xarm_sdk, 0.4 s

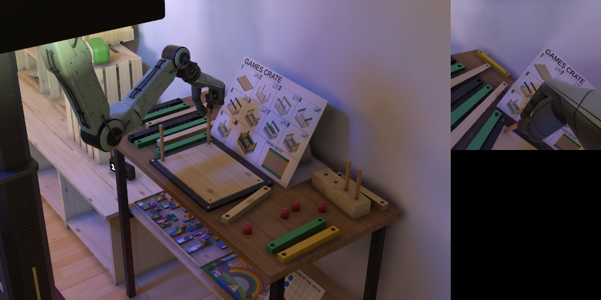R 630 126 143, 1 -3 -100, 100 -1 1, 0, tips 21 42 147, 22 64 151, 8 53 84, -13 50 74. Base. Camera -606 -1615 1289, 51 68 -52, 80 -60 0
arm.set_servo_cartesian([629.5, 125.6, 142.7, 179.7, 1.5, 89.2])
arm.set_gripper_position(0)
arm.move_thumb(21.3, 42.2, 147.5)
arm.move_index(22.2, 64.3, 150.9)
arm.move_middle(8.3, 53.3, 83.5)
arm.move_ring(-13.5, 50.3, 74.4)
base.move(0.0, 0.0, 0.0)

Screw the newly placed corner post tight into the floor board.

arm.set_servo_cartesian([628.7, 121.6, 142.1, 179.7, 1.7, 89.0])
arm.set_gripper_position(6)
arm.move_thumb(8.1, 42.2, 147.5)
arm.move_index(32.7, 67.4, 150.8)
arm.move_middle(8.3, 53.3, 83.1)
arm.move_ring(-13.5, 50.3, 74.5)
base.move(-0.1, 0.0, -0.1)
